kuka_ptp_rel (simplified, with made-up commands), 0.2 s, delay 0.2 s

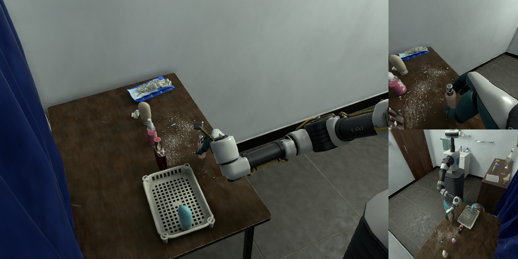R joints 2 43 87 -7 -94 151, 354 -651 62, 39 -47 -79, -77 -64 0, 42, tips 15 19 124, 21 76 125, 4 77 125, -12 78 122, -28 80 109. Torso joints 309. Camera 685 189 989, -25 -69 -68, -92 38 -5

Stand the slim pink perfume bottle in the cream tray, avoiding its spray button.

PTP_REL {A1 -0.19, A2 0.15, A3 0.14, A4 0.17, A5 -0.01, A6 0.12}
GRIP(46.3)
